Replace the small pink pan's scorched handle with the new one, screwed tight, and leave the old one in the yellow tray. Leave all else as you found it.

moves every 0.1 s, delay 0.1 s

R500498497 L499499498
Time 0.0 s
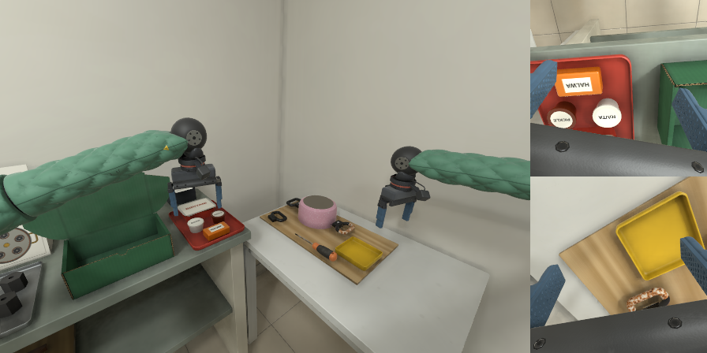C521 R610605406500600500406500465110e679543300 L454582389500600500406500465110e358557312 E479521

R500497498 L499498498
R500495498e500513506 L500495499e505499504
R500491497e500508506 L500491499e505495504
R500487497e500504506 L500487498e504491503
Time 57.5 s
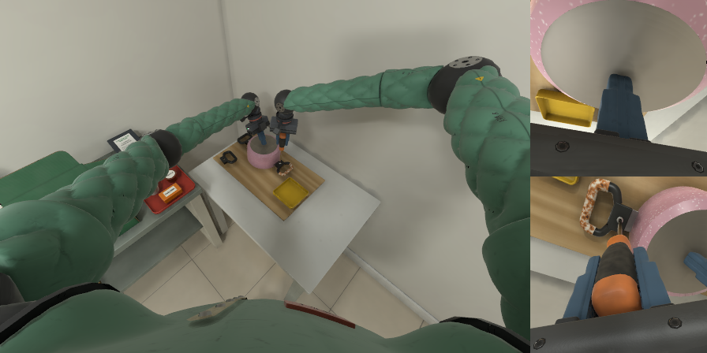C554 R523681425500600499400500509029e608566352 L503701445529591469572500570000e427615354 E505554

R501500500501447499500e493508501
R501500501500447500500e491507502
R501500501500447500500
R499500500501447499500
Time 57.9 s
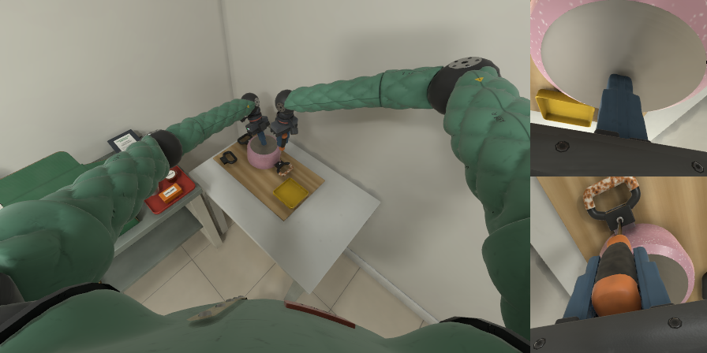C554 R523681426499600499424499435029e608566352 L503702445529591469572500570000e427616354 E505553

R499500500501446499500e491508502
R500500501501445500500
R500500501500445500500e491507502
R499500500501444500500
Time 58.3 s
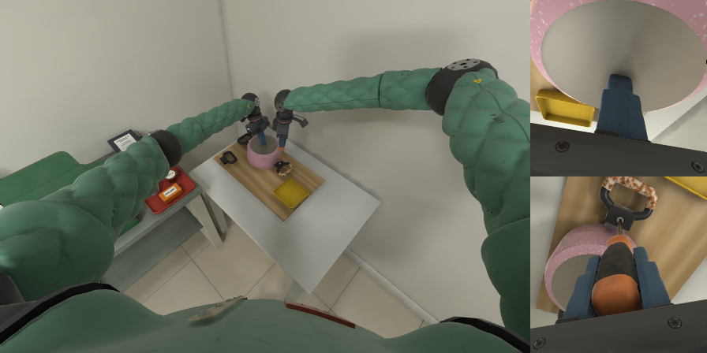C554 R522681426499600499495499400029e608567352 L503702445529591469572500570000e427616354 E505553

R499500499501444499500e491507502
R499500499501444500500
R499500500500444500500e491507502
R499500499500443500500
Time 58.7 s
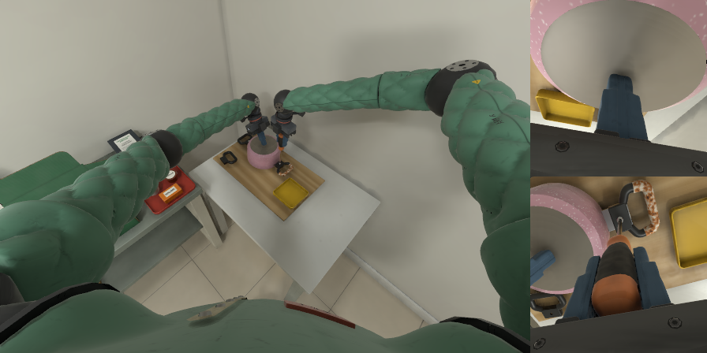C554 R522681426500600499570500429029e608568352 L503702445529591469572500570000e427616354 E505553

R499500498501444500500e491507503
R500500498501445500500
R500500498500444500500e492507502
R500500498500443500500
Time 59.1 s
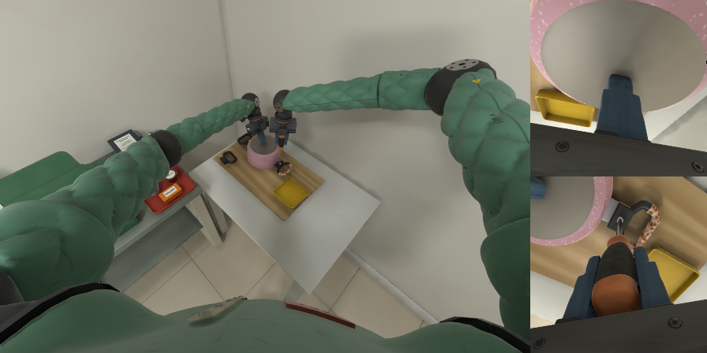C554 R521681426500600500600500505029e607567352 L503702445529591469572500570000e427616354 E505553

R500500498500457500500
R500500499501479500500
hold
hold
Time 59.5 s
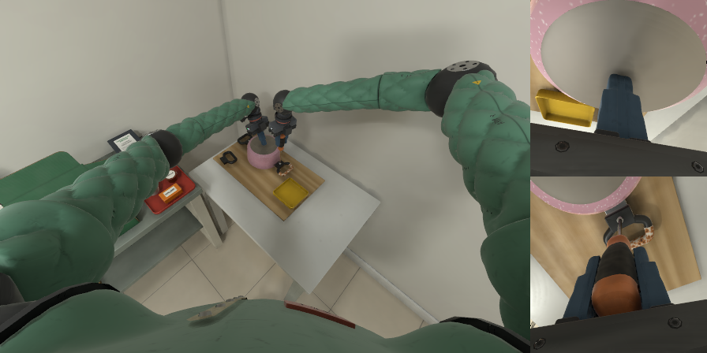C554 R521681425500600500585500553029e608568352 L503702445529591469572500570000e427616354 E505553

R500496499500500500500
R500493499500504500500e494500502
R500493500500523500500e492500503
R500496501500544500500e491504503
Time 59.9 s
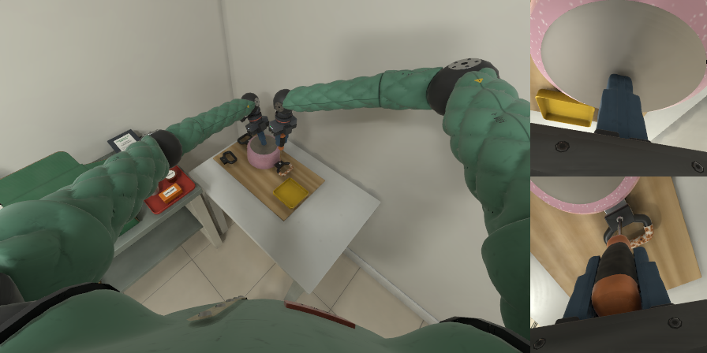C554 R521680425500600500586500551029e608567351 L503702445529591469572500570000e427615354 E505553

R500498500500555500500e492507502
R500498500500556499500
R501498500500556499500e493507501
R501499499500555500500
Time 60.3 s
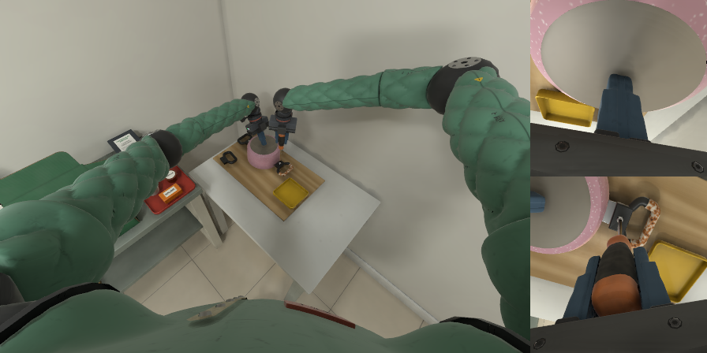C554 R521680426500600500595500470029e608566352 L503702445529591469572500570000e427616354 E505553

R501498500500556500500e494505501
R501499499500556500500
R501498500500555500500e494505501
R501499498500555500500
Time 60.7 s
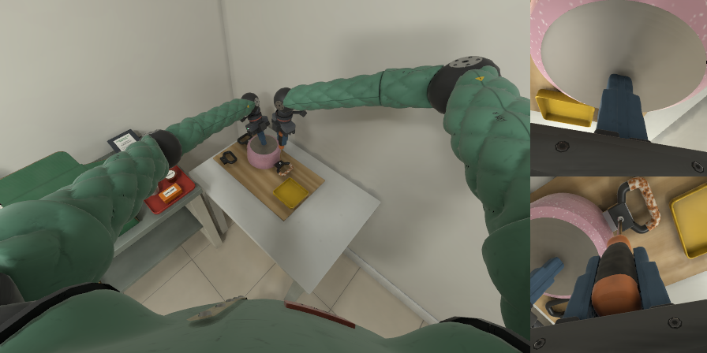C554 R522679426500600500542500409029e608566352 L503702445529591469572500570000e427615354 E505553

R501498499500556499500e492504502
R501499498500556499500
R501498498500555500500e493505502
R501499497500554500500
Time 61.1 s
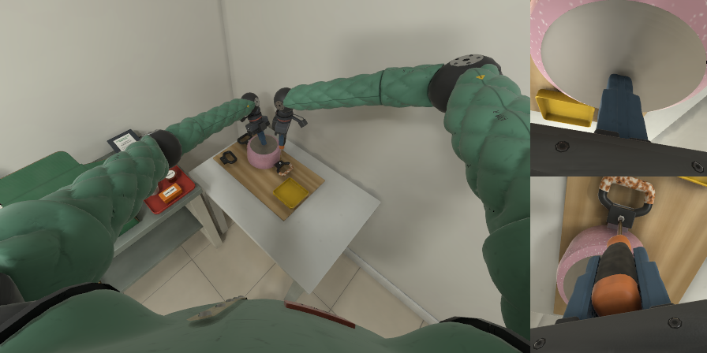C554 R522679426500600500460500408029e608565352 L503702445529591469572500570000e427616354 E505553

R501498498500553500500e493506502
R501499498500553500500
R500498498500553500500e493506502
R500499498500552500500
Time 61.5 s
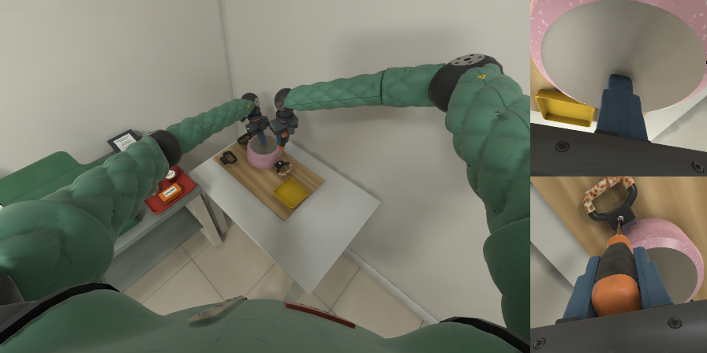C554 R523679425500600500406500465029e608565352 L503702445529591469572500570000e427616354 E505553

R500498498501553500500e492505503
R500499498500553500500
R499498499500553500500e492506502
R499498499500553500500
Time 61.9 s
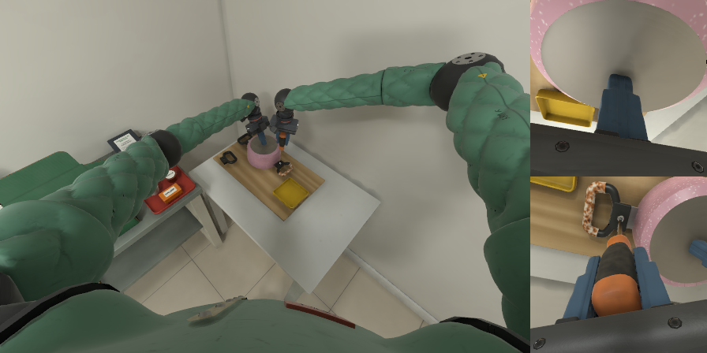C554 R523680425500600500409500542029e608564352 L503702445529591469572500570000e427616354 E505553

R498498499500553500500e492505502
R499499498500554500500
R499498499501543500500e493505502
R499498499500523500500
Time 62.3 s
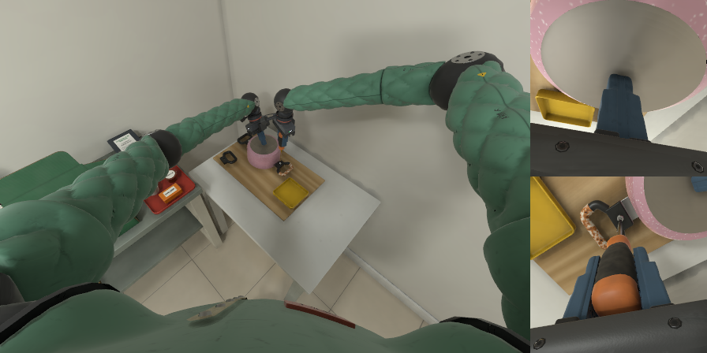C554 R522679425500600500465500594029e608564352 L503702445529591469572500570000e427615354 E505553

R499498499500506500500
hold
hold
R500500500
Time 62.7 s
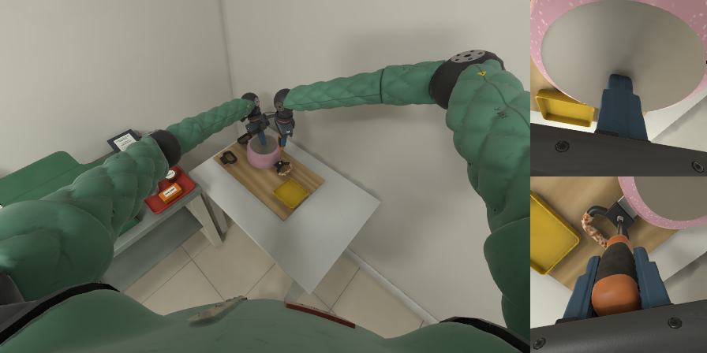C554 R522679424500600500476500597029e608563352 L503702445529591469572500570000e427615354 E505553

R499501500
R499503499
R500504499500496500500
R501502499500477500500
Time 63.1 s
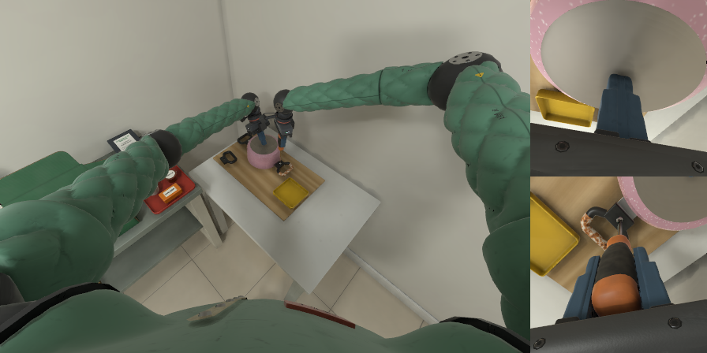C554 R522680425500600500476500597029e607564352 L503702445529591469572500570000e427615354 E505553

R501501499500456500500e493509501
R502501499500446500500
R502500499501446500500e495508501
R502500499501448500500
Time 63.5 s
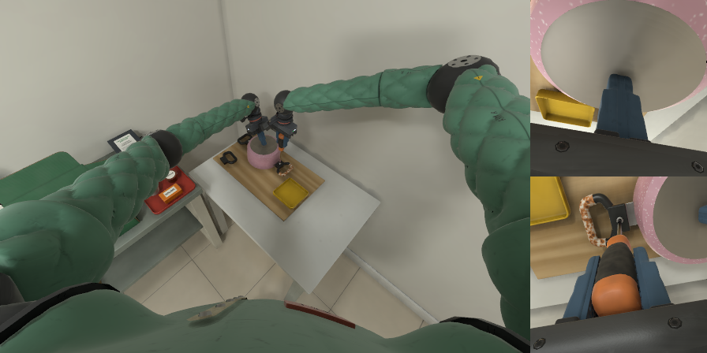C554 R522681425500600499429500570029e607566352 L503702445529591469572500570000e427616354 E505553

R501500500500447499500e491508502
R501500501500447499500
R501500501501446500500e491507503
R501500500501446500500
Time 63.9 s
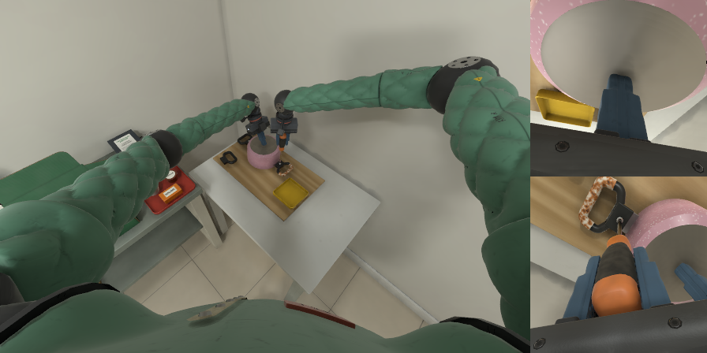C554 R522681425500600499401500490029e608566352 L503702445529591469572500570000e427616354 E505553

R500500500501446500500e492508502
R500500501501446500500
R500500501501446500500e493509501
R500500500501446500500
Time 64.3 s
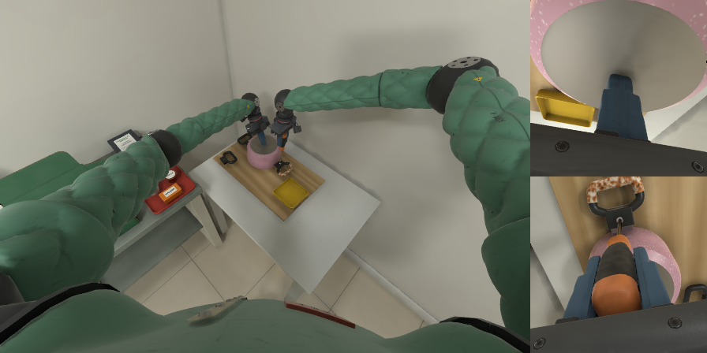C554 R522681426500600499431499428029e607566352 L503702445529591469572500570000e427616354 E505553

R499500500501446500500e493507501
R499500500501444500500
R499500500501443500500e493507501
R499500500501444500500
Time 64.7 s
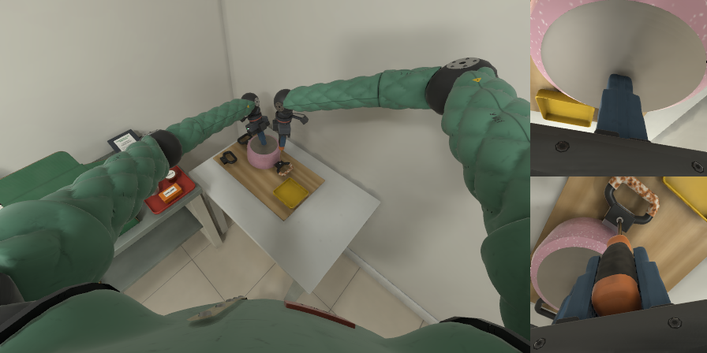C554 R522681426500600499505499400029e607567352 L503702445529591469572500570000e427616354 E505553

R499500500501444500500e493507501
R499500499501444500500
R499500499501444500500e492507502
R499500499501444500500
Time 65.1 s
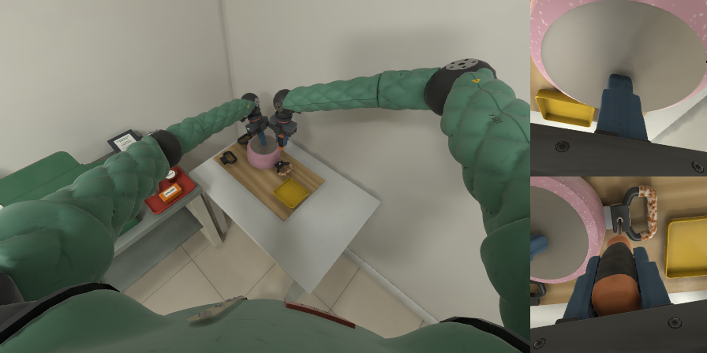C554 R522681426500600500584500446029e607567352 L503702445529591469572500570000e427616354 E505553

R499500499500445500500e493507501
R500500498500444500500
R500500498500444500500e494507501
R500500498500457501500
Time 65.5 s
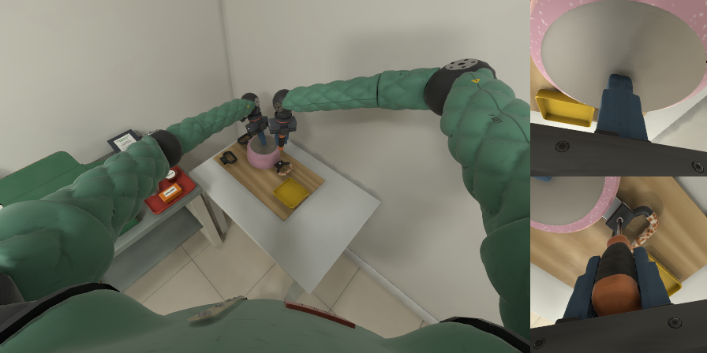C554 R521681426500600500596500526029e607567352 L503702445529591469572500570000e427616354 E505553

R500500499500479500500
hold
hold
hold
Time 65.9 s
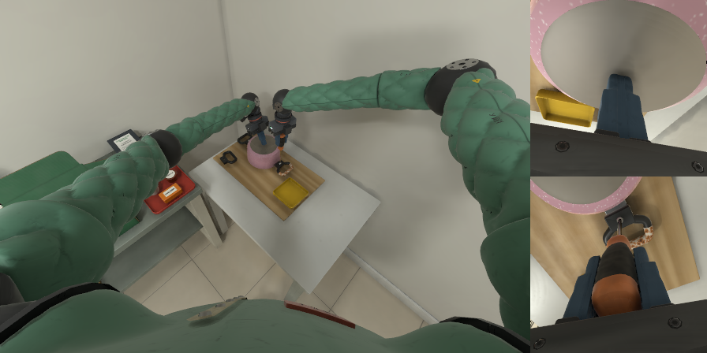C554 R521681426500600499585500553029e607567352 L503702445529591469572500570000e427615354 E505553

R500497499
R501493498
R502486497 L500503497
R504481494e502492500 L500499497501500500520
R514482483e515490495 L501491496501501499500
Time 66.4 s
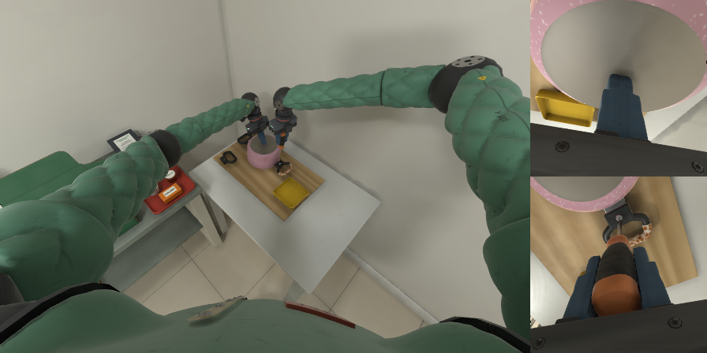C554 R522678425500600500585500553029e609566351 L503702445529591469572500570000e427615354 E505553

R525484470500500500500e529490489 L501482496503505498500
R536488457e540493483 L504479495507516496500
R543491450500499500500e547493477 L505484493511527494500
R547494447e548493474 L508491491514537492500
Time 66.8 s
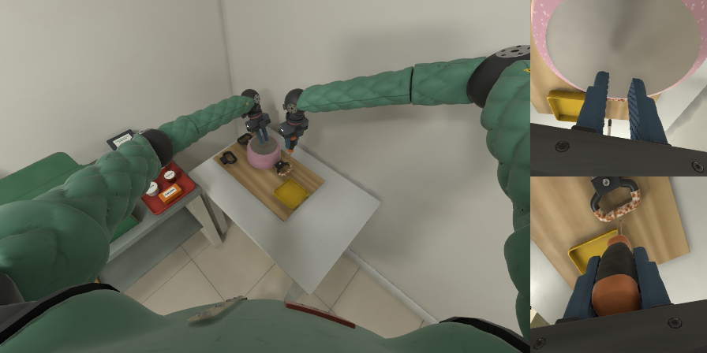C554 R534672410500600500585500553029e623558345 L504696442528591471582492556020e422614353 E505553

R546495447e544495473 L507497492515542491500
R547496447499499500500e547496468 L507500492516546490500
R545495449e543497467 L507500493515547491500
R545496447e544497463 L507501492515547492500
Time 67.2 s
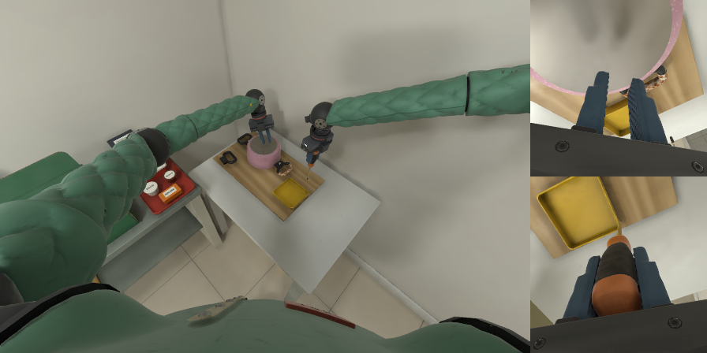C554 R552670389500600501584500554029e644552332 L506695440524594476596474494020e418613354 E505553

R545493448e542495461 L507497492515548492500e513499503
R543496449e538498460 L505500490513547492500e511500502
R540494453499499499500 L507498491513548493500
R529496464 L506499492513547494500
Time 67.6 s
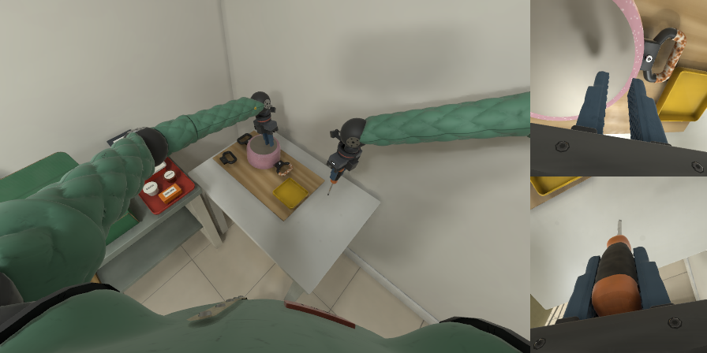C554 R571668367499600500584500555029e664550313 L509695437519596480563473428020e417613354 E505553

R518497478 L506499493512548494500
R507499490 L505500493511548495500
R501500497500500500500 L505500493510549496500
L505500492510549497500
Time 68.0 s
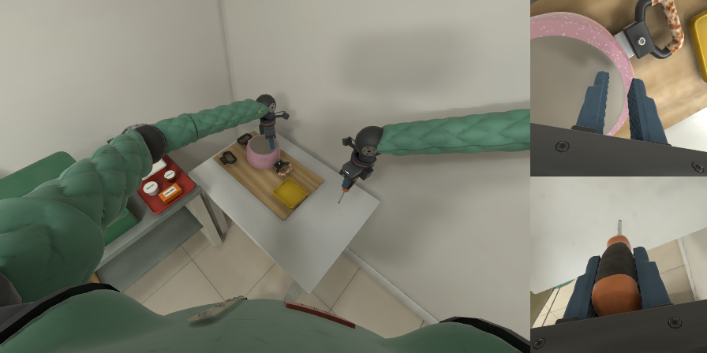C554 R578667359500600500583500555029e672550303 L512696435514598486497486401020e415611355 E505553

L507498491509549497500
L507497491509549498500
L507497491508549498500
R499498498 L506499491507549499500
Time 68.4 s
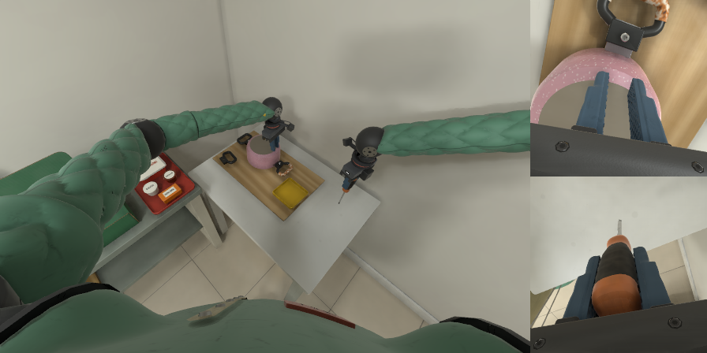C554 R578668359500600500583500555029e673550301 L515696431510599490437498422020e416608356 E505553

L506499492507549499500
L506499493506550500500
L506499492505548501500
L507499492505548502500
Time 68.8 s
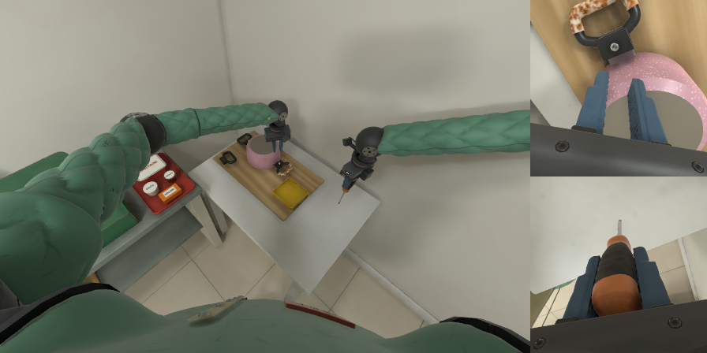C554 R578668359500600500583500555029e672550302 L518696428504600495400504494020e416604358 E505553

L506501492504545502500
L505508493503535502500
L502515495502523501500
L500516497501512500500
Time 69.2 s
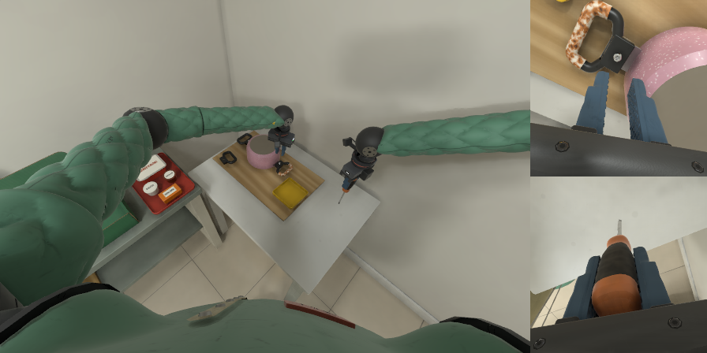C554 R578668359500600500583500555029e672550302 L521699425500600500414500551020e419601360 E505553

L499512499500504500500
L499506499
hold
hold
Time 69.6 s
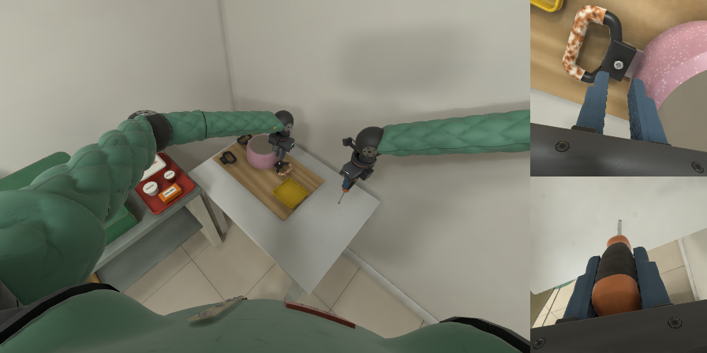C554 R578668359500600500583500555029e672550302 L521704425500600500418500557020e421603359 E505553

hold
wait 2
L497499500
hold
L498498499
